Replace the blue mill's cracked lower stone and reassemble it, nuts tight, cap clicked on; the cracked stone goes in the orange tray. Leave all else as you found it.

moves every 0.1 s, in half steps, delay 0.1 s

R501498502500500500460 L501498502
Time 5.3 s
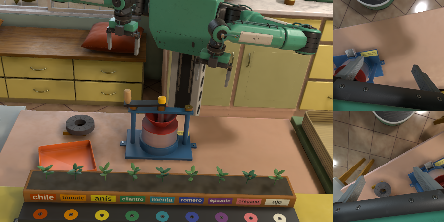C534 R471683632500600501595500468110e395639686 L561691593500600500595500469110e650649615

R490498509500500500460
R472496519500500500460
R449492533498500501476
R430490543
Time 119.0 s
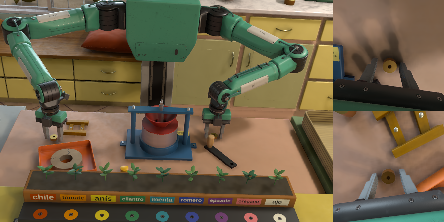C534 R409750563500600500596500474050e359670639 L569749580501600500600499504050e648674627

hold
R501498502500500500460 L501500502501500502460
R501498502500500500460 L501498502501500502460
R501498502500500500460 L503498501500500500460
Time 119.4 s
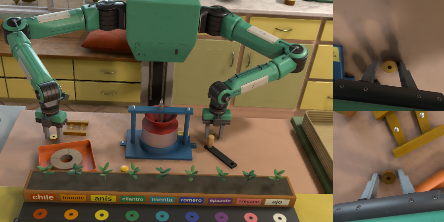C534 R409751563500600500597500474033e359670639 L569749580500600500600500504036e648675627

R501498502500500500490 L501498502500500500472
R501494502500498500490 L501494502
R501476502500496500490 L501480502500496500500
R501454502500492500500 L501460502498492501500
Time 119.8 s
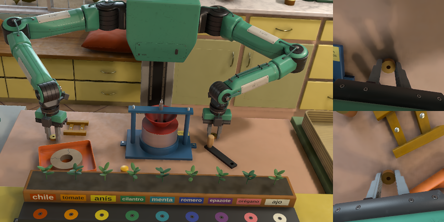C534 R409751563501600500597500474029e359670639 L569749580500600501600500504028e648675627

R503424503500484500500 L501432502498482501500e505472503
R503402503500474500500 L503410501500472500500e502458499
R501392502501470502500e497468503 L501400502502466499500e502472499
R501390502501468502500e501468502 L500396500500466500500e501462497
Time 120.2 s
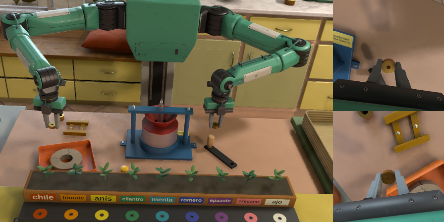C534 R409733563501600500599499489029e358666641 L570733580500600500598500520028e649668628

R511388501500468500500e503468495 L497396497500466500500e497450497
R522392504500468500500 L490396495499464498500e488450487
R540402502500468500500 L477404488499464498500e475460474
R561414500500470500500 L462412480500466500500e464458465
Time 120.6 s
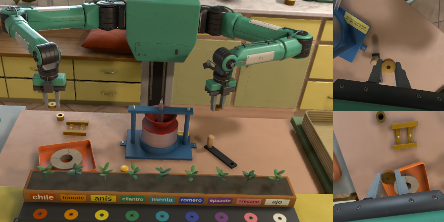C534 R411712563500600500599500511029e358659641 L568713580500600500591500542028e649659627

R582434499500470500500 L443426472500466500500
R599454500500468500500 L428444466500466500500
R607474500500468500500 L418464459500464500500
R609488499500468500500 L415482457498466501500
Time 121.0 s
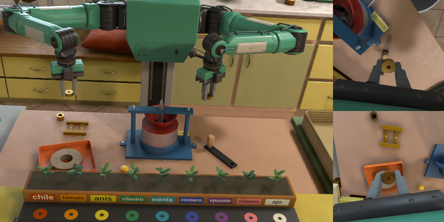C534 R431697563500600500593500537029e364654631 L554696572500600501574499567028e638651617

R609496501500468500500e558486431 L423502461498470501500
R611498501500468500500e559484435 L438516471498474501500
R611496501500468500500 L464524484498484501500
R611496501499470498500 L489526497498492501500
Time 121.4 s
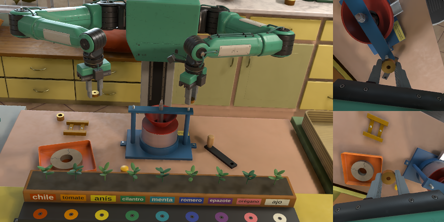C534 R455696563500600500581500558029e376651617 L539697564501600500558499582028e623649606

R612498503499470498500 L501516502
R609500501500468500500
R599506500500470500500e576498449
R580514500499476498500e563502461
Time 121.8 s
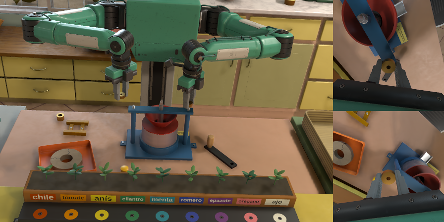C534 R479697563500600501565500576029e392650604 L538700564500600500556500583028e621651605

R547522502497484499500e537508478
R518526503
R503516503500498500500
L499498503
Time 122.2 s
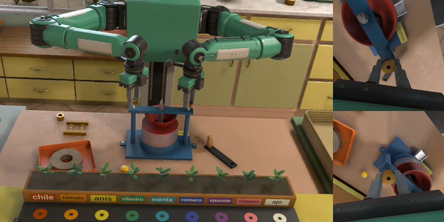C534 R487702563500600500558500582029e401651598 L538700564500600500556500583028e621651605

hold
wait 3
L501498504
hold
hold
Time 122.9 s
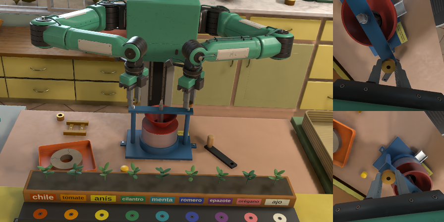C534 R487702563500600500558500582029e401651598 L538700564500600500556500583028e622651605

L501498502
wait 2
R501500502 L501500502
R500502500
R500504500 L501504502
R501506502 L501506502
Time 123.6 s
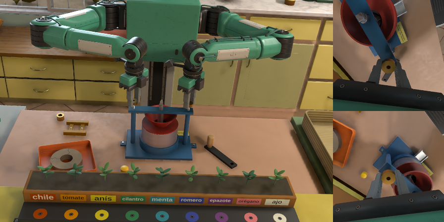C534 R487703563500600500558500582029e401651598 L539701564500600500556500583028e622651605

R501508502 L501508504
R501508502 L501508504
R501508502 L501508502
R501510502 L501508502
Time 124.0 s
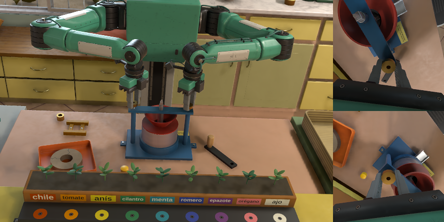C534 R488705563500600500558500582029e401652598 L539703564500600500556500583028e622652605

R501508502 L499506503
R501498502 L501498502
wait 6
R499498503 L499498503
R499498503499508498500 L499500503500508500500
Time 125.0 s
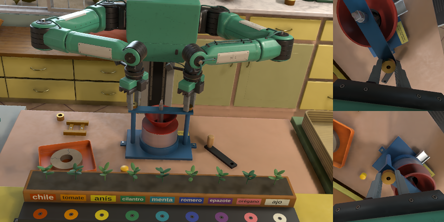C534 R488706563500600500558500582029e401653598 L539704564500600500556500583028e622653605

R499498503500546500500 L499500503500546500500
R499498503500586500500 L501500502500588500500
R499498503500606500500 L501500502501606502500e499512498
R499498503500610500500 L501500502500610500500
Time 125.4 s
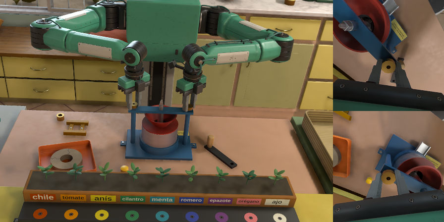C534 R488706563500600500581500558029e401653598 L539704564500600500580500559028e622654605

R499498503500610500500e501488502 L501500502500610500500
R499498503500610500500 L501500502502610499500e499510498
R499498503500610500500 L501500502500610500500
R499498503499612498500 L501500502500610500500
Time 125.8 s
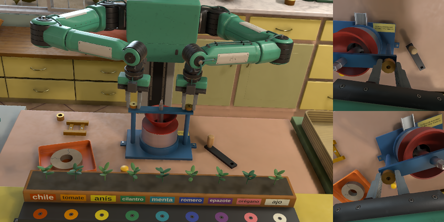C534 R488706563500600500598500480029e401650598 L539704564500600500598500481028e622656605

R499498503499612498500 L501498502502612499500e497504499
R499498503499610498500 L501498502502612499500
R499498503499610498500e503490501 L501498502500610500500
R499498503499610498500 L501498502500610500500
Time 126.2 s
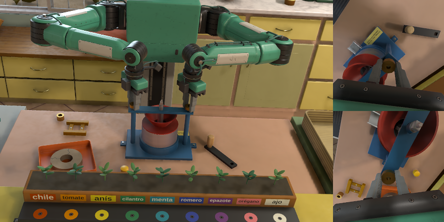C534 R488706563499600500551500414029e401649598 L539704564500600500551500414028e622657605

R499498504499610498500 L501498502500610500500e497506499
R499498504499610498500 L501498502500610500500
R499498504500610500500e503484501 L501498502502610499500
R499496504500610500500 L501498502502610499500
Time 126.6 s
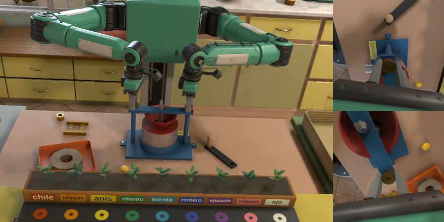C534 R487706563500600500470500404029e401647599 L539704564500600500472500404028e622659605

R499496504500610500500 L501498502502610499500
R499496504500612500500 L501498502502610499500e497502499
R499496504500612500500e504486501 L501498502502610499500
R501496504500610500500 L501498502502612499500
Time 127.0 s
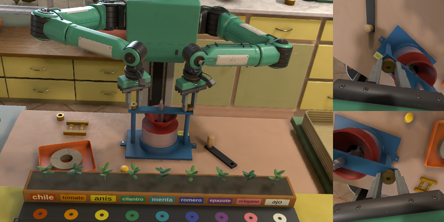C534 R487706563500600500409500458029e401643600 L539704564500600499410500456028e622660605

R501496504502610499500 L501498502502612499500
R501496504501610497500e505482503 L501498502502610499500
R501496504499610498500 L501498502500610500500
R501496504499602498514 L501498502500602500514
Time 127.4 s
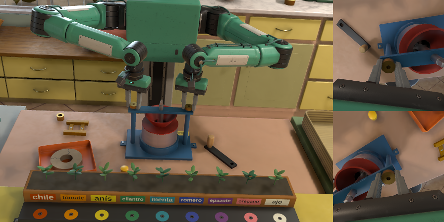C534 R487706563500600500404500529029e402640600 L539704564500600500404500528028e622661605

R501496504500564500500 L499498503500564500500
R499498503500524500500 L499498503500524500500
hold
R501498502500492500500 L501498502500492500500e497496499
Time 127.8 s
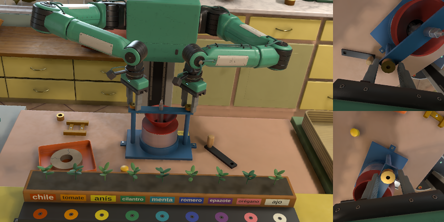C534 R487706563500600500437500578043e403637601 L539704564500600500436500577042e622662604

R501498502500452500500 L501498502500452500500e497494499
R501498502500412500500 L501498502500412500500
R499500503500394500500 L499500503500394500500e500496500
R498498501500390500500 L499498503499390498500
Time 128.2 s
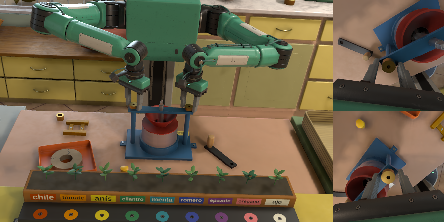C534 R488706563500600500415500552043e402639600 L539704564500600500414500551042e622661604

R499498503500390500500 L501496502499390498500
R501498502498390501500 L501498502500390500500e497500499
R501498502498390501500 L501500502500390500500
R501498502500390500500 L501498502500390500500e496492499
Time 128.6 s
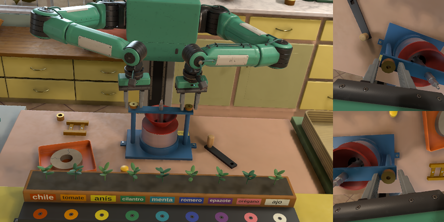C534 R487706563500600500404500473043e401643599 L539704564500600500404500471042e622660605

R499498503500390500500e501516497 L501498502499390498500
R499498503500390500500 L501496502499388498500
R501496502498390501500 L499496503498388501500
R501502502498390501500 L499502504500390500500
